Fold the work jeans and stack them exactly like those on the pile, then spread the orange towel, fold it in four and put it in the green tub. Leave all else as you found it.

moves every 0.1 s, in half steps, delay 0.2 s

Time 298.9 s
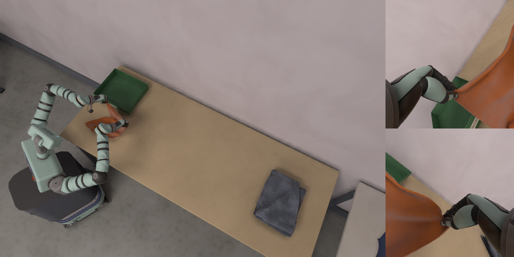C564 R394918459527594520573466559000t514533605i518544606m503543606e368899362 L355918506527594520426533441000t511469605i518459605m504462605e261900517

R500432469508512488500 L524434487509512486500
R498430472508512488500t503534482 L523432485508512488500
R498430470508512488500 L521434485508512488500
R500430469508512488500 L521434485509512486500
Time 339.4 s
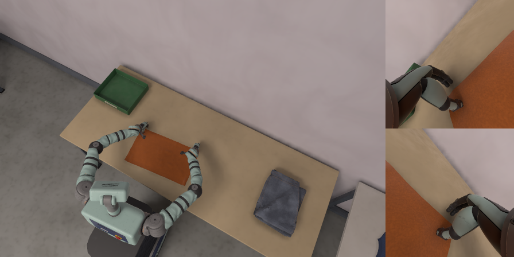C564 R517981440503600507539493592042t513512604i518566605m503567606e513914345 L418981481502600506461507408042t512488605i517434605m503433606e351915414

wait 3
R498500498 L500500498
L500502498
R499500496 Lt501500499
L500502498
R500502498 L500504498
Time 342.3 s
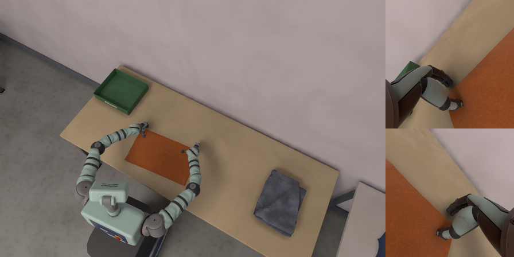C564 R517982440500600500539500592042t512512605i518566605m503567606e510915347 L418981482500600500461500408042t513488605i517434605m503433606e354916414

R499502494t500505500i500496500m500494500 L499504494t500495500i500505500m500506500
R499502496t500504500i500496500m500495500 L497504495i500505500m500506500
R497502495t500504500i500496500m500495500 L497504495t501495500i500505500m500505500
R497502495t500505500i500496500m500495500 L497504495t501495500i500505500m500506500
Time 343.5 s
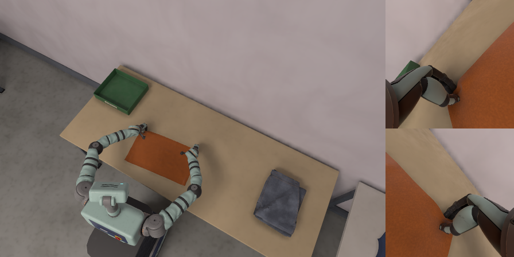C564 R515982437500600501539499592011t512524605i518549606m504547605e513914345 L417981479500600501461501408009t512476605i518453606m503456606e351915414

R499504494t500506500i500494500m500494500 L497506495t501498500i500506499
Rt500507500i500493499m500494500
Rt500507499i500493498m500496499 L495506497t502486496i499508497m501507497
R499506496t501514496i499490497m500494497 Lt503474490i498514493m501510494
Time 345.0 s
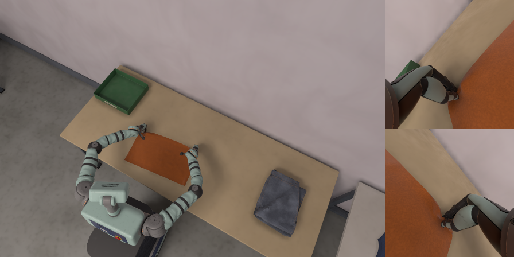C564 R515981436500600501539499592000t512530605i518541605m503540607e514914344 L417981478501600501461501408000t512471605i517460605m503459607e350915414

R496466491504500497500i497479488 L496468491
R492458483504500497500 L493458485504500499500
R491454477506500499500 L491456477505500497500
R488456472508498498500 L488458472507500496500
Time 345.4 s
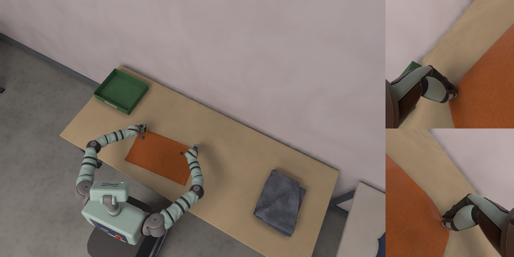C564 R515977435502600502539497592000t512531605i518540605m503540607e517910341 L416977477501600502461502408000t511467604i517466602m502458607e346912415

R485460466507498496500 L485460466507500496500
R482466461507500496500 L482464461507500496500
R481470455509500496500 L481470455507500496500
R480476451509500496500 L480476451509500496500
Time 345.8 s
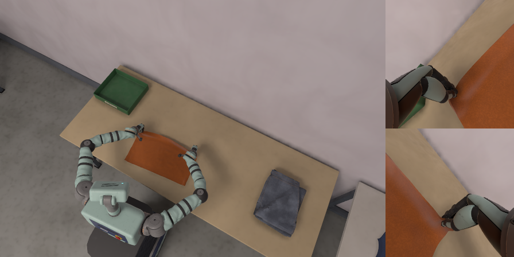C564 R512968429504600508539491592000t512532605i518540605m503540607e523906333 L414968471504600508461509408000t510466604i517466602m502457608e336907414

R480482451510500498500e518490468 L480482451509500496500
R480486451509500496500 L480486453509500496500
R480488451509500496500 L480488451509500496500e469494490
R478490451509500496500 L479490449509500496500
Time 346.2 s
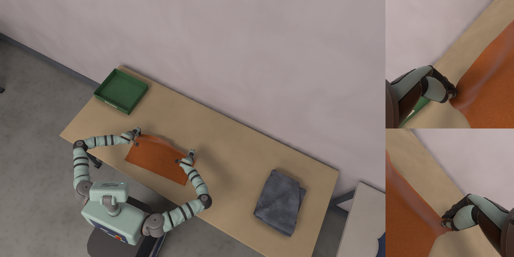C564 R508963419507598516538482591000t512532605i518540605m503540607e528904325 L410963461507598516462517409000t510465604i517466602m502457608e326906411

R477492450509500496500 L477494450509500496500
R479498449509500496500 L478500451509500496500
R480506451509500496500 L480506451509500496500
R480512453509500496500 L480512451509500496500
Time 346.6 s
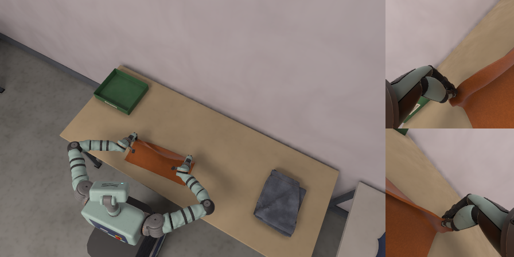C564 R503961408511596524538474589000t512532605i518540605m503540607e531905316 L405962450510597524462526411000t510465603i517466602m502457608e319906408

R480518453509500496500 L480516453509500496500
R480522453509500496500e504520479 L481520455509500496500m503516490
R481522455509500496500 L481522455509500496500
R481522455509500496500 L481524455509500496500e487524488
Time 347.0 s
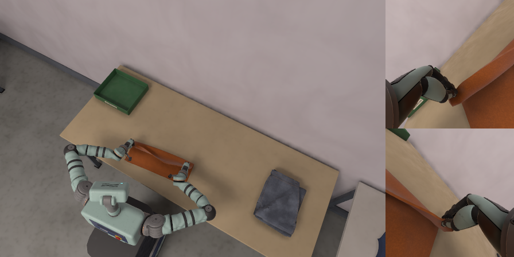C564 R499965398514594531537466587000t512532605i518540605m503540607e533909310 L401965440513594531463534413000t510465603i517466602m502457608e314911405

R481524457509500496500 L481526457509500496500
R484526460509500496500 L484526460508500498500
R484524464507500496500 L486524464508500498500
R488520472505500497500 L488520472505500497500
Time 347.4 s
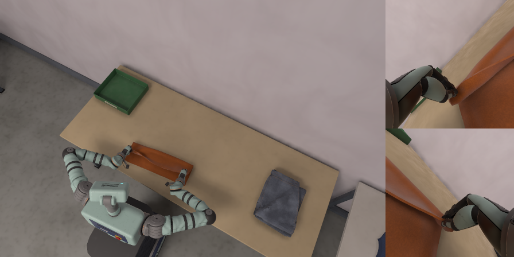C564 R495970389516591538536459584000t512532605i518540605m503540607e533916305 L397970431516591538465541416000t510464603i517466602m502456608e310917402

R492516479 L492514479504500497500
R493508487502500500500 L495508487
R497502495
hold
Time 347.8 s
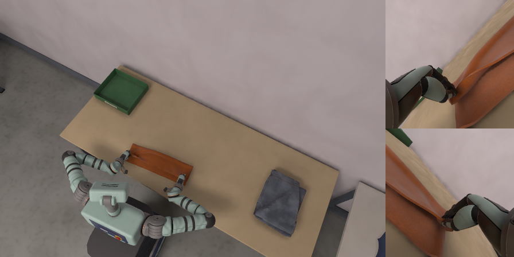C564 R493975384518589541535455582000t512532605i518540605m503540607e532920303 L395975426518589542466545418000t510464603i517466602m502456608e309921399

hold
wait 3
R500498500 L498498500
hold
hold
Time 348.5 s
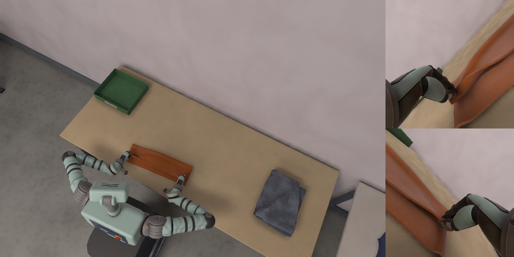C564 R493975383518589542535455582000t512532605i518540605m503540607e532920303 L395975426518589542465545418000t510464603i517466602m502456608e309921399

L500498498
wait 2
R499498494 L497498496
R498498488 L497498495
R499498484 L494498493
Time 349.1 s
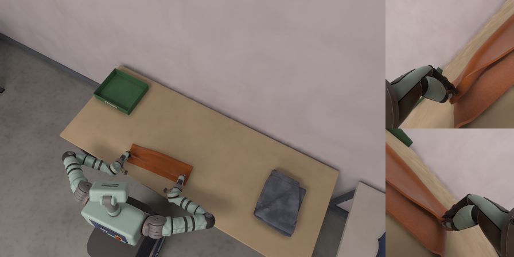C564 R493975383518589542535455582000t512532605i518540605m503540607e532920303 L395975426518589542465545418000t510464603i517466602m502456608e309922399

R498500482 L494500491500502500500
R496502478e501496494 L494502489
R495504476 L494504489
R498506480 L494508491
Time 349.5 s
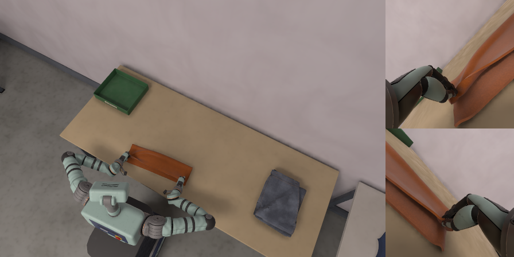C564 R493976380518589542535455582000t512532605i518540605m503540607e533920301 L394976424518589541465545418000t510464603i517466602m502456608e308921398

R499510484 L494510493
R498508488 L497508495
R498506492 L499504496
L500502498
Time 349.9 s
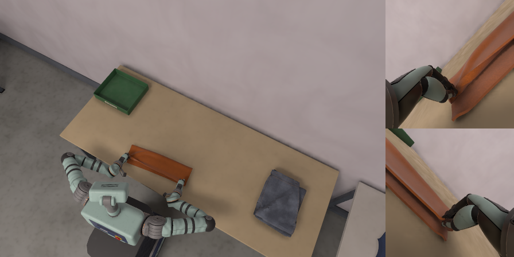C564 R492978376518589542535455582000t512532605i518540605m503540607e532921299 L393978423518589541465545418000t510464603i517466602m502456608e307923397

hold
hold
R498496498t505532483i497481489m502488492 L498496498t506475487i498513493
R497494496t503522490i498490495m501496496 L497496496t505485493i500503497m501508494
R497494496t501501498i500509501m500511499 L497496496t503504499i501486502m501493497
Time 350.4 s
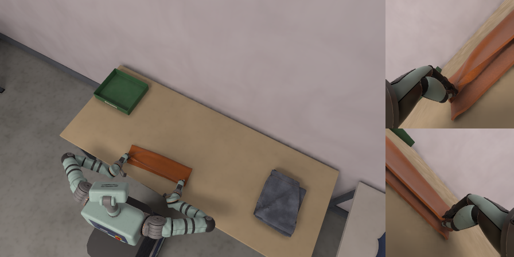C564 R492979376518589542535455582000t512532605i518540605m503540607e532921298 L393978423518589541465545418000t510464603i517466602m502456608e307923397

Rt501485500i500523502m500521500 L497496496502500500500t502519501i501473503m501482497
R497494496t500481500i498521500m501518499 L497494495t502525503i500474503m501483498
R497492496500500502500t500483500i498517499m501513499 Lt501520502i499483501m501487499
Rt500493500i499507499 L497494496t501508501m501495500
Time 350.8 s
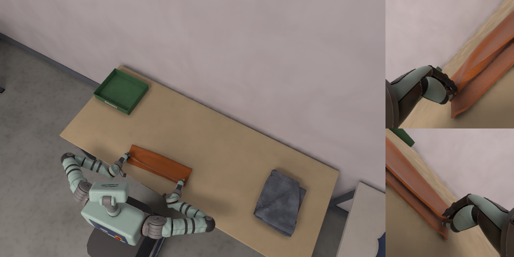C564 R492978376518589542535455582016t513526604i519554606m503555606e532921298 L392978422518589542465546418015t512473603i519447605m503444606e307923397

Ri499502500 L497494496t500501500m500499500
R498496498
hold
R500496498
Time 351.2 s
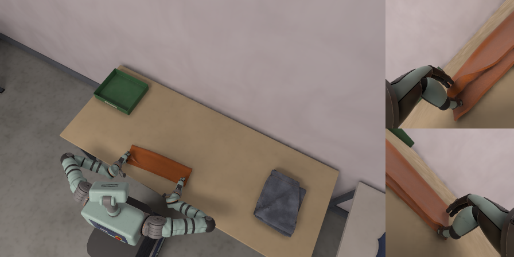C564 R491977375517589542535455582036t513514605i517564605m504563605e533921298 L392977422518589542465546418036t513485605i518436605m503436605e307923397

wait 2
R503486495 L500498498496500503500t500502500i500498500m500498500
R511474494496500501500 L500498500495500503500t500508500i500492500m500493500e506490509
R519460492492500502500 L500496502491498504500t500510500i500491500m500491500e506484511
R524450489491500504500 L501496504487498505500
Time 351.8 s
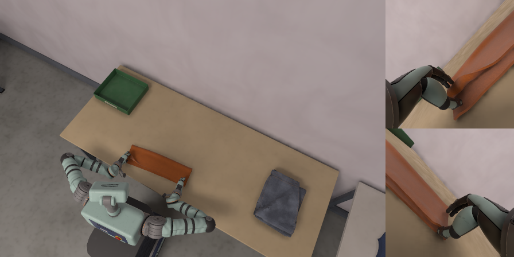C564 R492975375517589541535455582036t513515605i517563605m504563605e533918297 L392978422517590541464544418038t513486605i518435605m503435605e307922398

R534444487491500504500 L501496504485500507500t500507500
R542446485489500504500 L501496504483500508500t500505499
R546452486489500504500 L501496504485500505500
R551460488489500504500 L500498502487500505500t500501499
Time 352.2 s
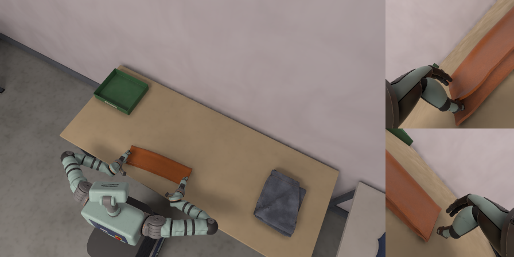C564 R499965372515593535536462585036t513515605i517563605m504563605e535902290 L392978422513594531463534413055t513495605i518427605m503427605e308918400

R556466486489500504500 L500496502489500504500t500499500
R561468487491500504500 L498498502491500504500
R563470489491500504500 L500498502491500504500
R567472490491500504500 L500498502491500504500t500499500
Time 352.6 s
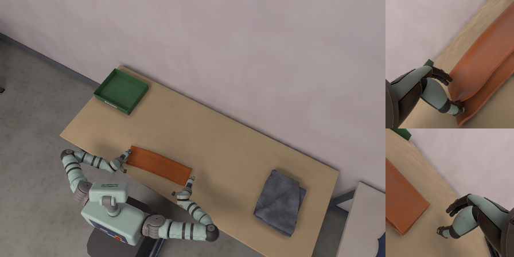C564 R511957370511596526537471588036t513515605i517563605m504563605e533888280 L392978423509597522462524411057t513496604i518427605m503427605e309915401

R573476489491500504500 L500500500491500504500
R574480491491500504500 L500500500493500504500
R570484492491502504500 L500498500493500504500
R564488493493502504500 L498498500493500504500
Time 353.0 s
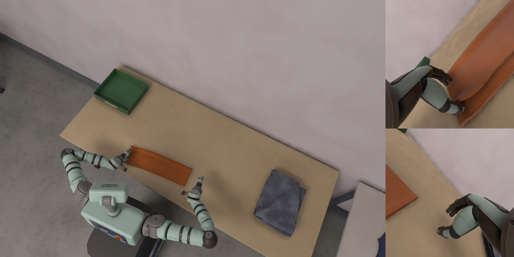C564 R526952367508598519538479590036t513515605i517563605m504563605e530881273 L392978423506599515461516409056t513495604i518427605m503427605e310914402

R548492496494500501500 L498498500495500503500
R532496496 L500500500
R518498496498500500500 L500500500498500500500
L498498498
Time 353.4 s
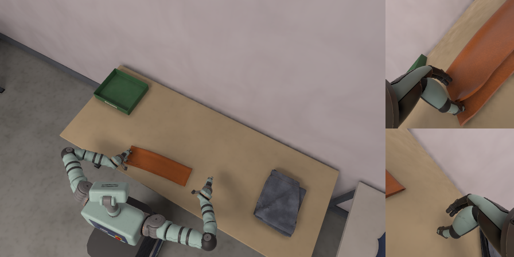C564 R539951367506599514539485591036t513515605i517563605m504563605e529880272 L392979423504599510461511409055t513495604i518427605m503427605e311913403

hold
hold
R498496498
hold
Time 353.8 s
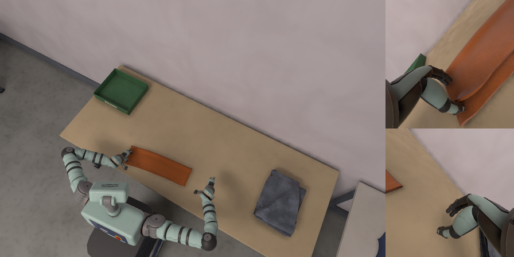C564 R540951366505599513539486591036t513515605i517563605m504563605e530880272 L392979423504599509461510408055t513495604i518427605m503427605e311912403

L497496496
L494496491
L490496484498500500500
L489494476496500501500
L486494470496500501500e493492497
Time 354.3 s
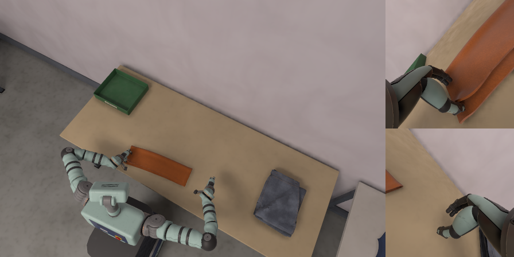C564 R540951366505599513539486591036t513515605i517563605m504563605e529880272 L391979422503600509461509408055t513495604i518427605m503427605e310912402

L481496465494500501500e493490495
L482498463495500503500e491494496
L485500466495500503500
L490490473496502501500
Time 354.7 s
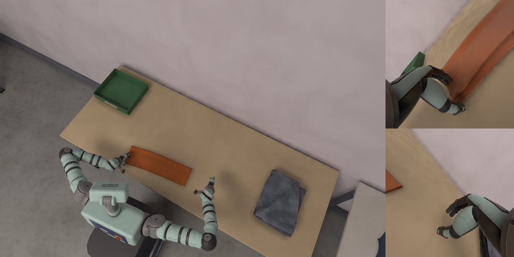C564 R540951366505599513539486591036t513515605i517563605m504563605e529880272 L388978414502600505461506408055t513495604i518427605m503427605e308911401

L496474480498506500500
L500468488500506500500
L502472491500506500500
L512478489500508500500e497516496
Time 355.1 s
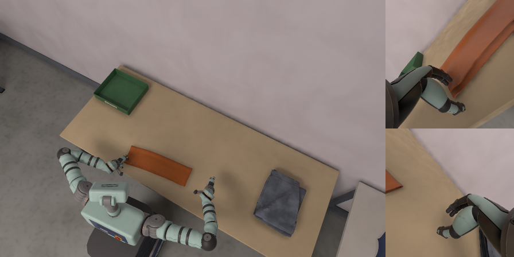C564 R540951366505599513539486591036t513515605i517563605m504563605e529880272 L387974410502600504458504409055t513495604i518427605m503427605e306908400

L518480488500510500500e484588471
L505478495e471642437
L498472500502506500500e486652421
L506470501502510500500e516630438
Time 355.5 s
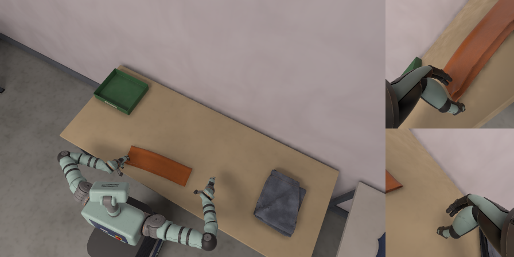C564 R541951366505599513539486591036t513515605i517563605m504563605e529880272 L390970408502600503453503412055t513495604i518427605m503427605e303924393

L516470501502512500500e528572476
L523470503502512500500e527520511
L528472507502512500500
L526476507502510498500
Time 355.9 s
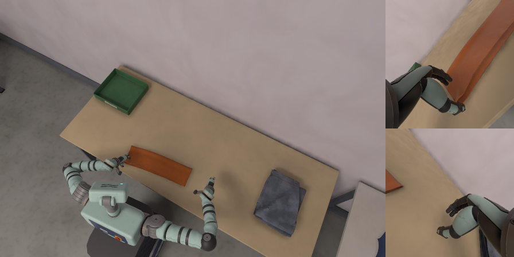C564 R540951366505599513539486591036t513515605i517563605m504563605e530880272 L393963409502600504445504416055t513495604i518427605m503427605e307940387

L517482505502506498500
L511488502502504500500
hold
L500496498
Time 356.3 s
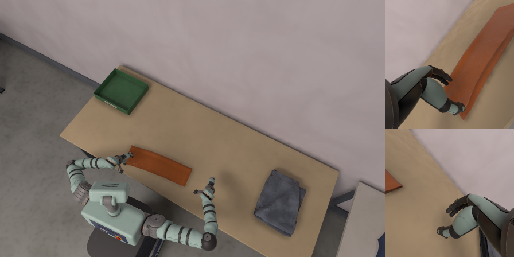C564 R540951366505599513539486591036t513515605i517563605m504563605e529880272 L397960410503600505441505420055t513495604i518427605m503427605e311940391

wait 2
B500500498
B500500486
B500500469
B500500454
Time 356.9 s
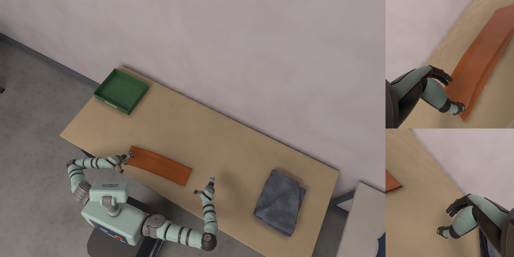C564 R541951365505599513539486591036t513515605i517563605m504563605e529880269 L398960410503600505440506420055t513495604i518427605m503427605e313940393

B500500445
B500500445
B500500453
L498498500 B499500467
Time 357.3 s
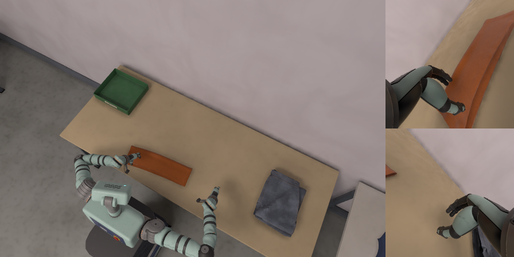C564 R549951344507599512552486584036t513515605i517563605m504563605e523880249 L415959409504600504429506430055t513495604i518427605m503427605e328940405

B499500485
hold
hold
hold
